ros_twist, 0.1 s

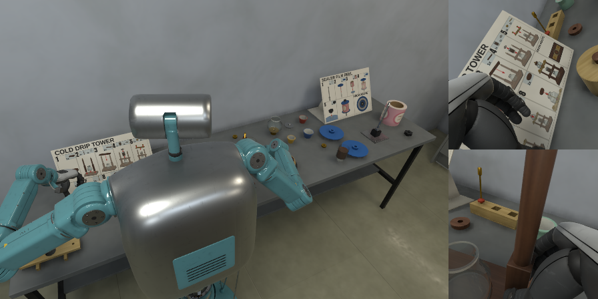R 352 -393 112, -5 54 -84, 99 11 2, 21, tips 15 27 124, 21 63 125, 3 64 126. L 403 340 222, 1 0 -100, -76 65 -1, 45, tips 15 -17 125, 21 -77 126, 4 -77 125. Base. Camera -526 133 1104, 68 -33 -65, -42 -91 2

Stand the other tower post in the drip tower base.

right_twist: {linear: {x: 0.000, y: 0.000, z: -0.006}, angular: {x: 0.00, y: 0.00, z: 0.00}}
right_gripper: {position: 0.006}
right_thumb: {thumb_x: 0.000, thumb_y: 0.000, thumb_z: 0.000}
right_index: {index_x: 0.000, index_y: 0.000, index_z: 0.000}
right_middle: {middle_x: 0.000, middle_y: 0.000, middle_z: 0.000}
left_twist: {linear: {x: 0.000, y: 0.000, z: 0.000}, angular: {x: 0.00, y: 0.00, z: 0.00}}
left_gripper: {position: 0.045}
left_thumb: {thumb_x: 0.000, thumb_y: 0.000, thumb_z: 0.000}
left_index: {index_x: 0.000, index_y: 0.000, index_z: 0.000}
left_middle: {middle_x: 0.000, middle_y: 0.000, middle_z: 0.000}
cmd_vel: {linear: {x: 0.000, y: 0.000}, angular: {z: 0.00}}
